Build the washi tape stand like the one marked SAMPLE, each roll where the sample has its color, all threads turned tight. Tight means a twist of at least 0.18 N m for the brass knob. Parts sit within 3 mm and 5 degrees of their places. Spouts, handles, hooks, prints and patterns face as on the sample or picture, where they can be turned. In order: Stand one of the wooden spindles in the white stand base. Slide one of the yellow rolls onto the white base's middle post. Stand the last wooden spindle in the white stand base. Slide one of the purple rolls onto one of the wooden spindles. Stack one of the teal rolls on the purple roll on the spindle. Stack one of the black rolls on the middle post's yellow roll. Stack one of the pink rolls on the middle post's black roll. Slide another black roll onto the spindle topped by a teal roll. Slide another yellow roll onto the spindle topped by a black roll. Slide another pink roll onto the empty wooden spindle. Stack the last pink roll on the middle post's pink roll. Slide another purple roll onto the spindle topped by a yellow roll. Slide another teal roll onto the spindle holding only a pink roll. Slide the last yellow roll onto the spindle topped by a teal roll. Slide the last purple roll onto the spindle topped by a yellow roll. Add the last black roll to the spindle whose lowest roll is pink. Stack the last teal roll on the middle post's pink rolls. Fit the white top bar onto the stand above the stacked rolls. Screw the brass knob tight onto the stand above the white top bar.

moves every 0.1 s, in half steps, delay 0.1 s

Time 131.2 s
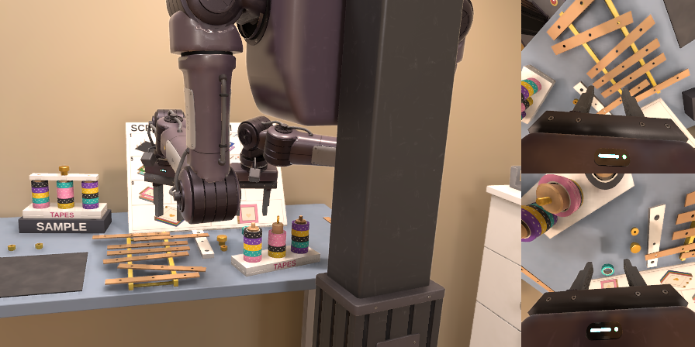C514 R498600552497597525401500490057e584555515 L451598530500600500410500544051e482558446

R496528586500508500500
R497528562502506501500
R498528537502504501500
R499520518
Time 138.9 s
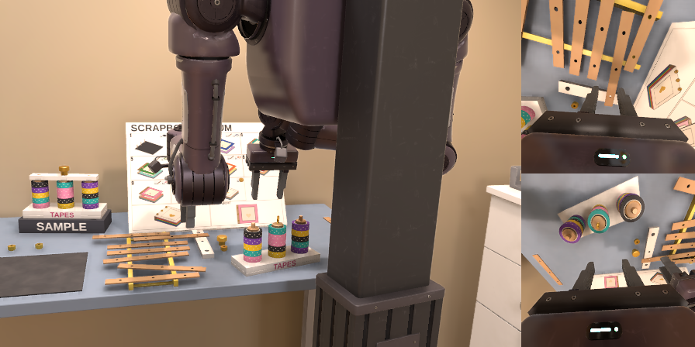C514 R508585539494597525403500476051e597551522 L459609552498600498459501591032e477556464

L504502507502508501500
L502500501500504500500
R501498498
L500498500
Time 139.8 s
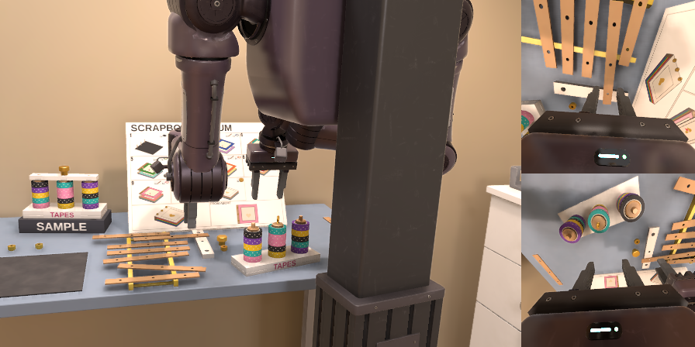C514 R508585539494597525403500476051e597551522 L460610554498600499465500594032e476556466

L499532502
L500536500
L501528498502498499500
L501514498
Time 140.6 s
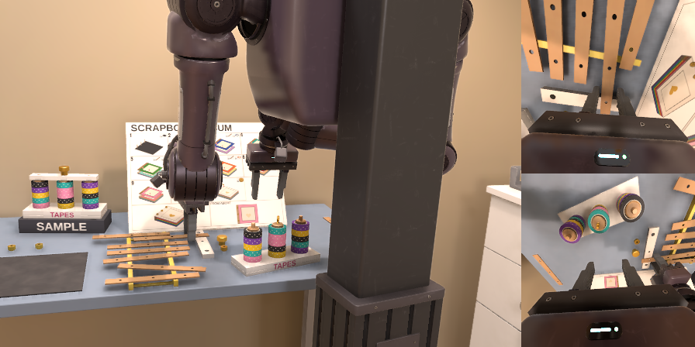C514 R508585539494597525403500476051e597551522 L459619555499600499464500593032e473555467

hold
hold
hold
hold
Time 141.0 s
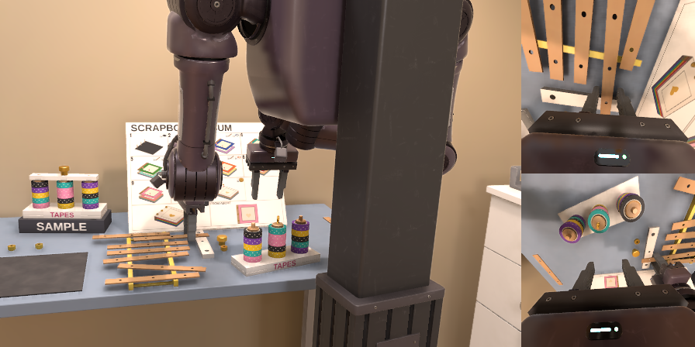C514 R508585539494597525403500476051e597551522 L459619555499600499464500593032e473555467

hold
hold
hold
L491496493502502501495
L483496487502506501500
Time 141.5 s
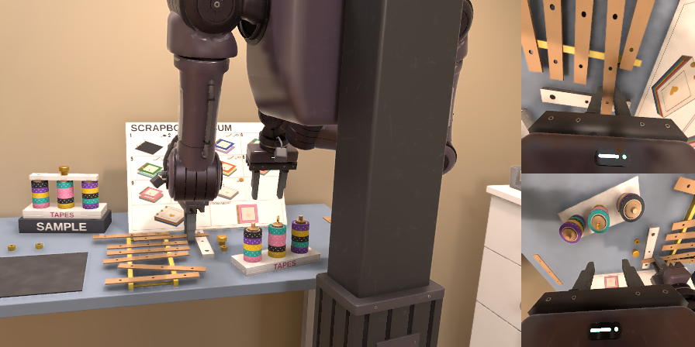C514 R508585539494597525403500476051e597551522 L459619555499600499464500593020e473555467

L478498483501508498500
L476498483501508498500
L476496483501506498500
L478496483501506498500
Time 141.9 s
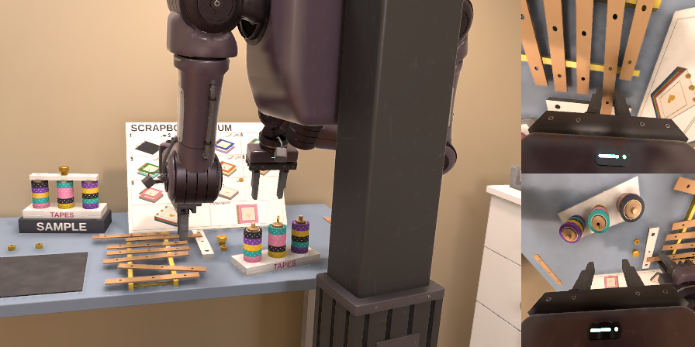C514 R508585539494597525403500476051e597551522 L455619552499600500469500595020e473556464

L485498487501506498500
L490498491500504500510
L495498495500502500505
hold
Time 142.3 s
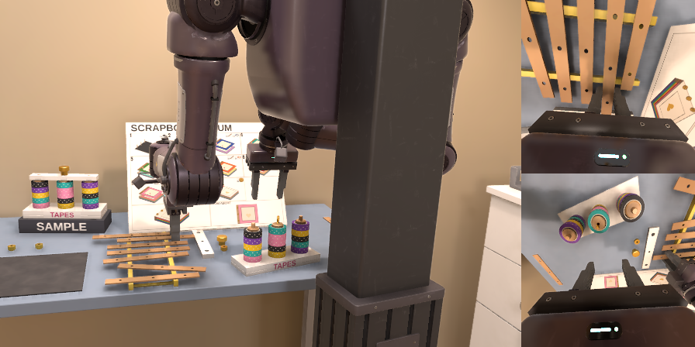C514 R508585539494597525403500476051e597551522 L451619549501600501473500596020e474556463

hold
hold
hold
hold
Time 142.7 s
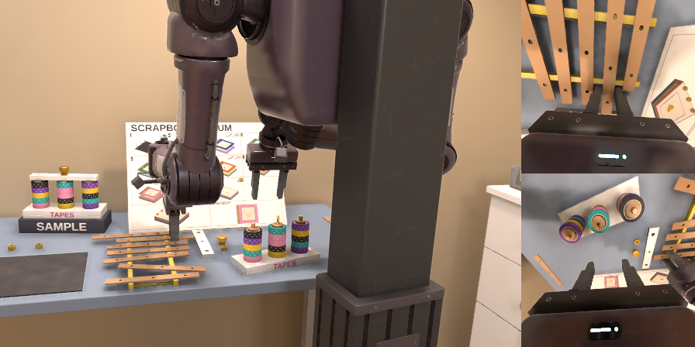C514 R508585539494597525403500476051e597551522 L451619549501600500473500596025e474556463

hold
R514502508502500501500 L504484499500494500500
R529506521504500501500 L507472498500486500503
R550512537506500502500 L516468496501468498500
R568516553508500502500 L522470496504452495504
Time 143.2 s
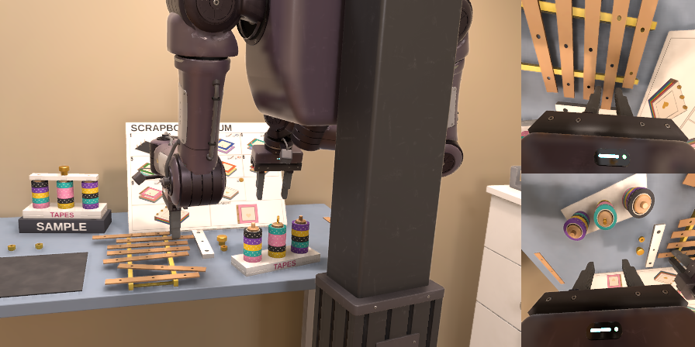C514 R512586542493596527403500476051e600551521 L451615549501600501465500594025e475556463

R578518562508500502500 L526476497504444495500
R581520565508500502500 L524482494504442495506
R579520564510500501500 L524488494504440495500
R579520566512500501500 L524490496505440495500
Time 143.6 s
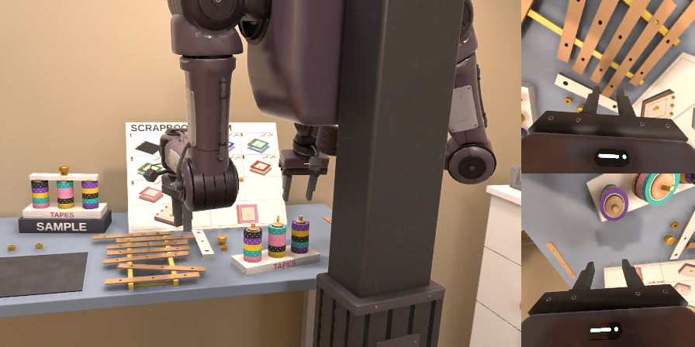C514 R529591556491594532403499476051e612551508 L457610548504600505429500570031e480557460

R578520568510500503500 L524494496505440495500
R579522564510500501500 L524494496505442497504
R572520554508502500500 L523496494507440498500
R556514543506502500500 L522496496507440498500
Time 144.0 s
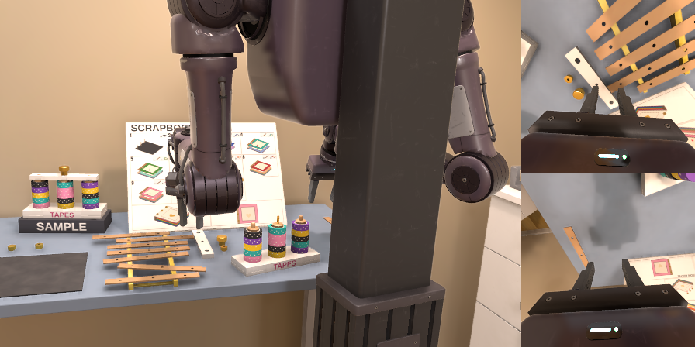C514 R547595571490592538403500475051e604554479 L462609548503599511405500531035e482558455

R535510529506500502500 L524498496506442500500
R520506516504500501500 L524500496506444500500
R509502505 L520502495506452500500
L514502496504464501503
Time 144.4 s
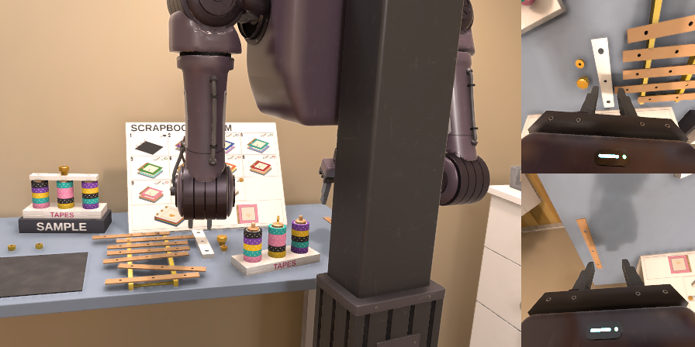C514 R554597577490591541403500476051e591554470 L467609547498599516401500487035e480558450

R501498498 L509504496502478501500
L504504499500490500500
L502504499500496500500
hold
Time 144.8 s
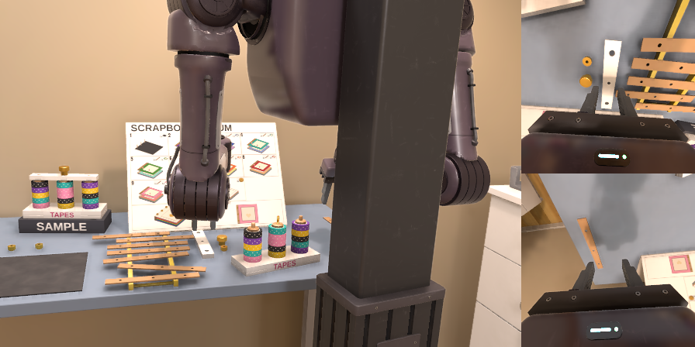C514 R554597577490591541403500476051e591554470 L469610547495599516404499472036e478558449

hold
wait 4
L499498498
hold
hold
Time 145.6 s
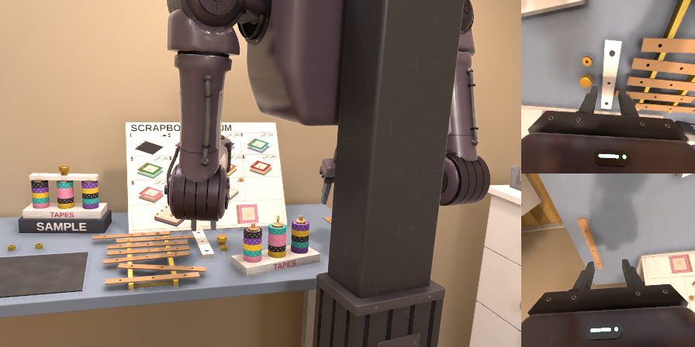C514 R554597577490591541403500476051e591554470 L469610547495598517404500472038e478558448

hold
L499512498
L497526495501500498500
L499536496
L501542496
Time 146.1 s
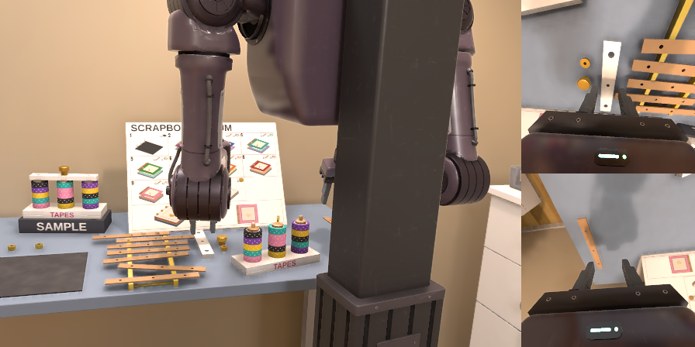C514 R554597577490591541403500476051e591554470 L468613547495599517404500472038e479558448

L501532496
L499516498
L499506498
hold
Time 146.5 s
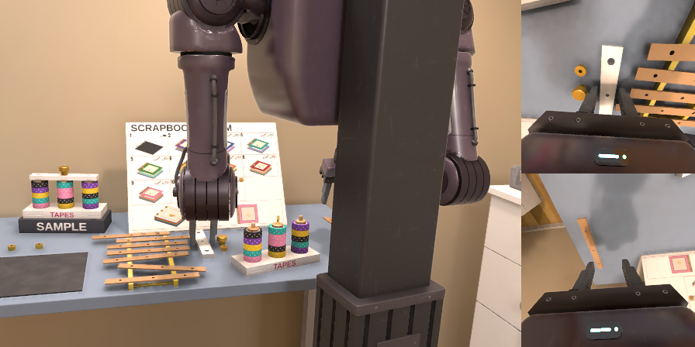C514 R554597577490591541403500476051e591554470 L468620546496599517404500472038e482558448

hold
L500498500502500501486
hold
L501498498
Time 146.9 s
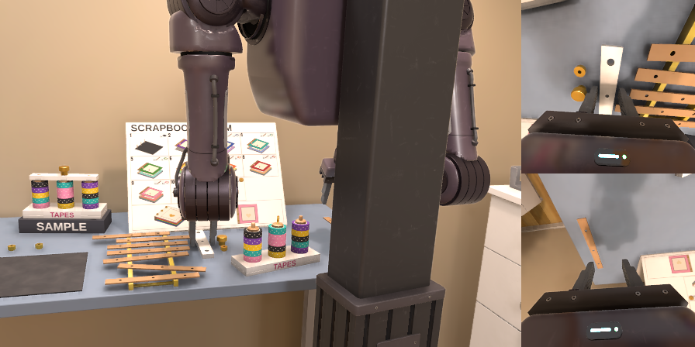C514 R554597577490591541403500476051e591554470 L468620546496598517404500472038e482558448

hold
hold
L501498498500500500493
hold
L501498498500500500504
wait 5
L501486498
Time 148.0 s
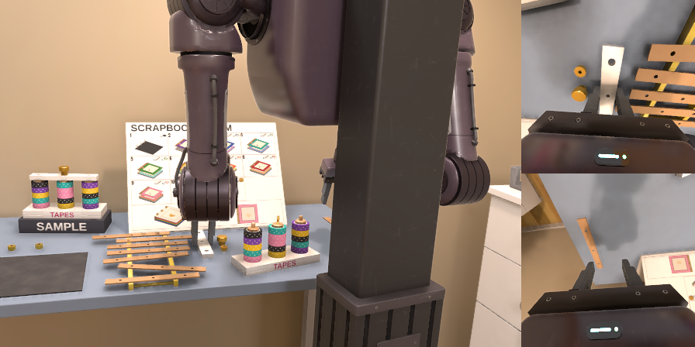C514 R554597577490591541403500476051e591554470 L469620546495598517404500472028e482558448

L503468497500502500500
L515446490500514500500
L532430482500528500500
R501498498 L549432474499540502500
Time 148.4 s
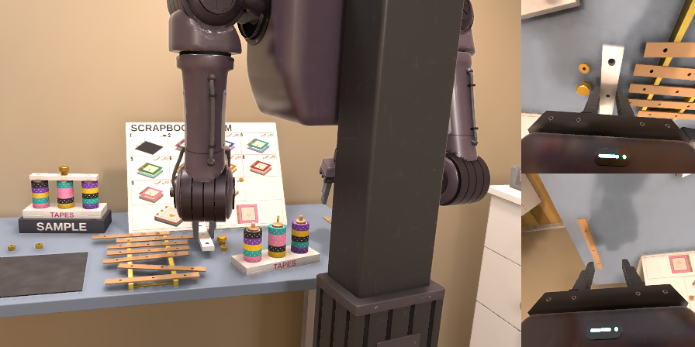C514 R554597577490591541403500476051e591554470 L470613546496598518403500477028e480558446

L561442468498552501500
L564454464498556499500
L566460465501558498500
L566464465501558498500
